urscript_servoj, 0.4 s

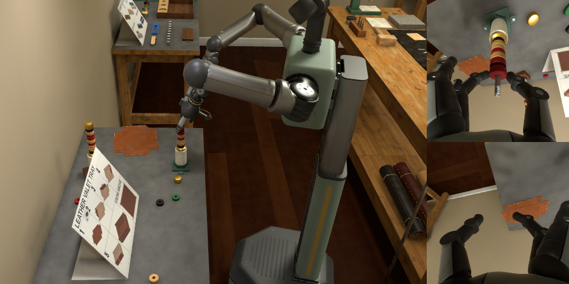R joints 101 55 -119 109 -52 -18 44, 588 -288 184, 41 4 -91, -9 100 0, 53, tips 0 -36 145, 23 103 129, 0 35 146, -23 101 131. L joints 106 13 -115 108 -65 -16 88, 548 19 224, 41 -3 -91, 10 99 2, 27, tips 0 23 144, 23 -77 145, 0 -21 146, -23 -77 145. Torso joints 811. Base. Camera 114 1545 1291, 15 -80 -59, -98 -21 4
servoj([1.7630, 0.9573, -2.0774, 1.9077, -0.9071, -0.3204, 0.7756]) # right
rq_move(147) # right
set_thumb([0.000, -0.036, 0.145]) # right
set_index([0.023, 0.103, 0.129]) # right
set_middle([0.000, 0.035, 0.146]) # right
set_ring([-0.023, 0.101, 0.131]) # right
servoj([1.8505, 0.2204, -2.0106, 1.8895, -1.1319, -0.2858, 1.5358]) # left
rq_move(200) # left
set_thumb([0.000, 0.023, 0.144]) # left
set_index([0.023, -0.077, 0.145]) # left
set_middle([0.000, -0.021, 0.146]) # left
set_ring([-0.023, -0.077, 0.145]) # left
set_torso([0.811])
set_base([0.000, 0.000, 0.0000])

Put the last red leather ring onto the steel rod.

servoj([1.7624, 0.9570, -2.0776, 1.9067, -0.9067, -0.3201, 0.7750]) # right
rq_move(145) # right
set_ring([-0.023, 0.104, 0.129]) # right
servoj([1.8343, 0.2176, -2.0191, 1.8838, -1.1210, -0.3028, 1.5312]) # left
rq_move(231) # left
set_thumb([0.000, 0.015, 0.142]) # left
set_index([0.023, -0.078, 0.145]) # left
set_middle([0.000, -0.007, 0.142]) # left
set_ring([-0.023, -0.078, 0.145]) # left
set_base([0.000, 0.000, -0.0002])
